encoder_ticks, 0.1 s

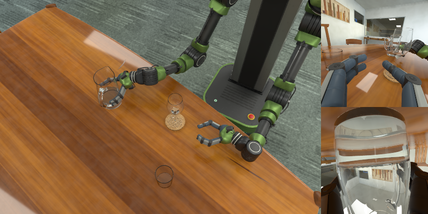R joints 16 25 91 -60 -62 -47, 739 -527 828, 86 -44 -26, 45 89 0, 114, tips 0 -68 146, 12 66 147, -12 61 147. L joints 0 37 64 96 -103 9, 716 -15 863, 44 -90 7, -90 -44 0, 35, tips 0 27 145, 12 -26 147, -12 -26 146. Torso joints 358. Camera 1304 181 2092, -43 -29 -86, -51 86 -4
2233,2330,3079,1362,1340,1518,114,0,-68,146,12,66,147,-12,61,147,2043,2469,2771,3136,879,2148,35,0,27,145,12,-26,147,-12,-26,146,358

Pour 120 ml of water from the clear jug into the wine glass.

2233,2330,3080,1363,1339,1516,93,0,-33,148,12,40,150,-12,36,149,2043,2469,2770,3136,879,2148,36,0,27,145,12,-26,146,-12,-26,146,358
